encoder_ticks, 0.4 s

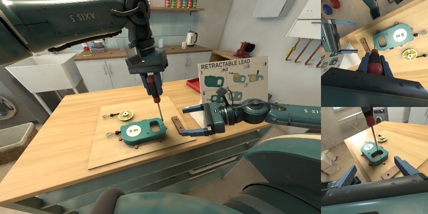R joints 63 109 -80 140 -27 22 -77, 337 -227 108, 51 77 -38, 83 -56 -1, 110. L joints 116 -6 -91 65 -57 89 -149, 414 -136 214, -9 -18 -98, 65 73 -20, 29. Torso joints 309. Base. Camera 109 -33 399, 73 -30 -62, -38 -93 0
2767,3283,1138,3646,1745,2299,1171,110,3369,1983,1015,2787,1404,3063,358,29,309,0,0,2048

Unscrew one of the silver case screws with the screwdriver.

2766,3282,1142,3647,1743,2300,1176,110,3400,1860,996,2669,1364,3144,250,0,309,0,0,2048
